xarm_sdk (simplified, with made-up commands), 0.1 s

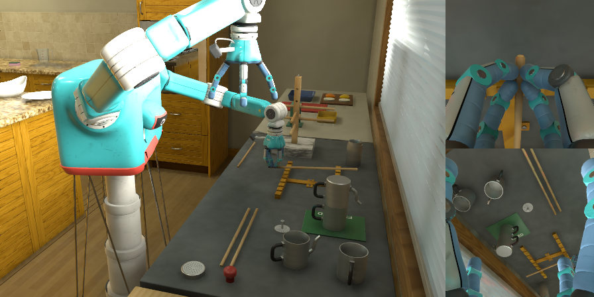R 409 -349 462, 0 0 -100, 0 100 0, 126, tips 0 -73 123, 72 0 123, 0 72 123, -72 0 123. L 548 245 57, 0 0 -100, -50 87 0, 8, tips 0 10 123, 11 0 123, 0 -12 123, -11 0 123. Base. Camera 389 -1304 664, -3 94 -33, 100 3 0
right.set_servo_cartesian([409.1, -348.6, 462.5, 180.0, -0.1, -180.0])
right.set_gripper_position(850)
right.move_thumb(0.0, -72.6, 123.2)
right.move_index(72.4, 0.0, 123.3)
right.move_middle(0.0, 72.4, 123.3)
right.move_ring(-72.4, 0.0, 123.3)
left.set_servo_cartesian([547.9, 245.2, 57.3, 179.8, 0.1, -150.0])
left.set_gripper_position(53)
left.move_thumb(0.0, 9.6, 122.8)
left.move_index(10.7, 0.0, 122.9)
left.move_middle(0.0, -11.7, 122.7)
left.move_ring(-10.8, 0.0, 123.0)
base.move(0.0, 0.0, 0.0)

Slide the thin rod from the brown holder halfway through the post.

left.set_servo_cartesian([547.4, 245.1, 93.8, 179.8, 0.0, -150.0])
left.set_gripper_position(0)
left.move_thumb(0.0, 0.6, 118.0)
left.move_index(-3.3, 0.0, 115.0)
left.move_middle(0.0, 0.2, 115.7)
left.move_ring(2.2, 0.0, 115.1)
